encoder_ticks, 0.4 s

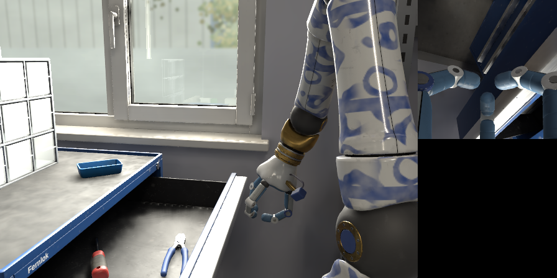R joints 106 13 -17 128 42 43 -110, -45 -360 94, 29 -28 -91, 65 -65 40, 20, tips 0 -18 133, 15 9 132, -16 9 133. Torso joints 488. Camera 472 234 440, -53 -82 -21, -84 55 1
3250,2193,1850,3508,2528,2534,795,20,0,-18,133,15,9,132,-16,9,133,488

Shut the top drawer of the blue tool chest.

3219,2242,1881,3501,2582,2481,795,20,0,-18,133,15,9,132,-15,9,133,488
